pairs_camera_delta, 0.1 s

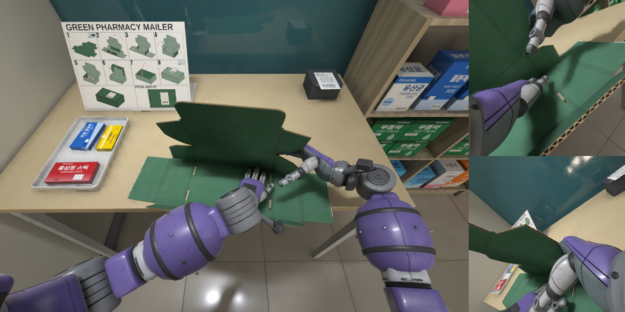R 113 21 546, -96 24 12, -10 -74 66, 96, tips 15 -13 123, 21 106 124, 4 108 125, -12 108 121. L 51 144 599, -1 61 79, -29 76 -59, 35, tips 56 -104 74, 25 -147 93, 3 -160 93, -19 -148 94. Base. Head 7 53. Camera 546, 0 -61 -79

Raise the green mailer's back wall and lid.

R: position x=-6 y=+5 z=-4 rotation rx=-3.3 ry=-0.8 rz=+4.0 grip=-1 thumb thumb_x=+0 thumb_y=+0 thumb_z=+0 index index_x=+0 index_y=+0 index_z=+0 middle middle_x=-1 middle_y=-3 middle_z=+1 ring ring_x=+0 ring_y=-2 ring_z=+0 | L: position x=-2 y=+14 z=+9 rotation rx=-4.7 ry=-0.3 rz=+1.4 grip=-15 thumb thumb_x=+0 thumb_y=+0 thumb_z=+0 index index_x=+2 index_y=+4 index_z=+5 middle middle_x=+2 middle_y=+9 middle_z=+12 ring ring_x=+3 ring_y=+5 ring_z=+4 | base forward=+0 left=+0 turn_left=+0.0
